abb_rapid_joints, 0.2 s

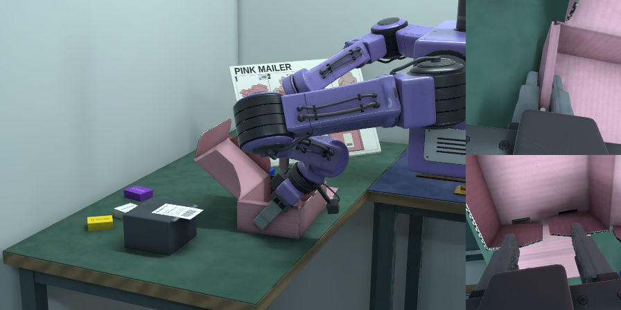R joints 91 45 74 114 -69 -90 5, 432 -138 74, 1 0 -100, 100 3 1, 62. L joints 83 31 62 123 -125 -94 140, 442 70 31, 65 1 -76, 2 -100 1, 14. Torso joints 805. Base. Camera -125 1537 632, 38 -88 -28, -92 -40 -1
T_ROB_R: MoveAbsJ [91.3,45.3,73.8,114.4,-69.4,-90.1,4.6], vmax, fine, tool0;
T_ROB_R: g_MoveTo 62.4;
T_ROB_L: MoveAbsJ [83.4,31.0,62.1,123.3,-125.5,-94.4,140.3], vmax, fine, tool0;
T_ROB_L: g_MoveTo 14.4;
Set_torso [804.6];
Set_base [0.0,0.0,0.0];

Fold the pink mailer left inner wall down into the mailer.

T_ROB_R: MoveAbsJ [89.8,45.2,73.3,113.6,-70.8,-88.8,3.8], vmax, fine, tool0;
T_ROB_R: g_MoveTo 63.9;
T_ROB_L: MoveAbsJ [82.3,30.1,61.2,120.9,-126.9,-92.3,139.3], vmax, fine, tool0;
T_ROB_L: g_MoveTo 10.0;
Set_torso [802.8];
Set_base [-0.1,0.0,0.0];
